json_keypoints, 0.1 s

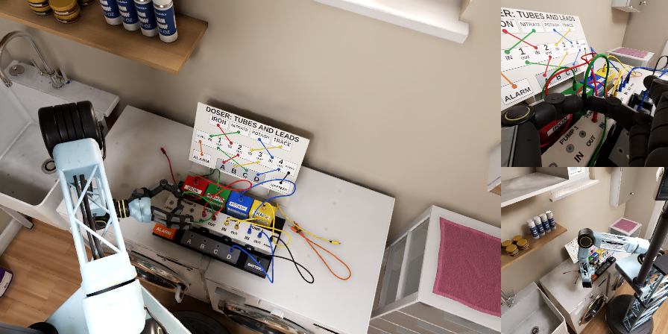R 462 321 184, 83 -54 -15, -54 -84 1, 3, tips 0 -15 158, 30 94 176, 0 12 161, -30 95 176. Base. Camera 169 -161 1401, 39 28 -88, 64 -76 5
{"arm": {"points": [362.2, 385.3, 201.5, 468.1, 330.5, 183.6, 455.5, 311.0, 183.8], "thumb": [0.0, -14.7, 158.1], "index": [30.3, 94.3, 175.8], "middle": [0.0, 11.8, 160.6], "ring": [-30.3, 94.9, 175.8]}, "base": [0.0, 0.0, 0.000]}

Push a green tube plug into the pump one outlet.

{"arm": {"points": [366.3, 364.5, 147.7, 477.3, 318.5, 139.2, 467.9, 300.4, 139.3], "thumb": [0.0, 0.2, 148.2], "index": [30.3, 94.4, 175.7], "middle": [0.0, -12.2, 144.5], "ring": [-30.3, 95.0, 175.8]}, "base": [-0.1, 0.0, 0.000]}
